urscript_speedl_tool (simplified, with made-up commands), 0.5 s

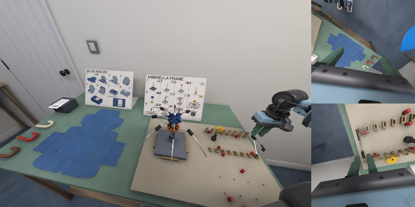R 514 429 335, -1 100 0, -99 -1 16, 22. L -513 66 79, 0 100 0, -98 0 -21, 110. Base. Head -12 36. Camera 1358, 0 59 81, 100 0 0

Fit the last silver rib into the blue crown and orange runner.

right: speedl(in_tool([-0.002, 0.000, 0.066, -0.02, 0.00, 0.02]), a=5)
right: rq_move(204)
left: speedl(in_tool([0.000, 0.000, 0.000, 0.00, 0.00, 0.00]), a=5)
left: rq_move(0)
set_base([0.000, 0.000, 0.000])
set_head([0.00, 0.00])
